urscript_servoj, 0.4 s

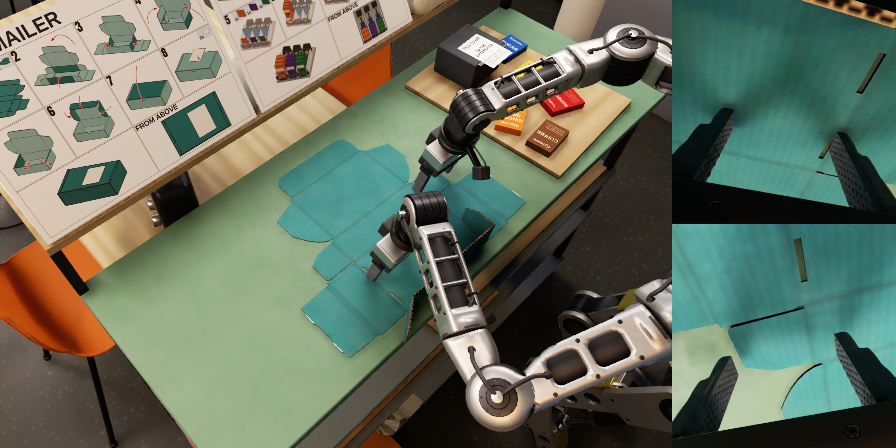R joints 89 -8 -101 56 85 -74 73, 531 89 33, 21 3 -98, 12 99 5, 80. L joints 42 53 -40 103 58 -90 29, 482 298 17, 26 -2 -97, 10 100 0, 79. Torso joints 385. Base. Camera 183 797 925, 38 -44 -81, -76 -65 0
servoj([1.5575, -0.1418, -1.7637, 0.9690, 1.4821, -1.2892, 1.2713]) # right
rq_move(69) # right
servoj([0.7397, 0.9264, -0.7049, 1.8040, 1.0163, -1.5755, 0.5045]) # left
rq_move(71) # left
set_torso([0.385])
set_base([0.000, 0.000, 0.0000])

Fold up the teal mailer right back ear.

servoj([1.5157, -0.1405, -1.7658, 0.9509, 1.4591, -1.2404, 1.2669]) # right
servoj([0.7245, 0.9154, -0.7212, 1.7824, 1.0089, -1.5579, 0.4913]) # left
rq_move(70) # left
set_torso([0.384])
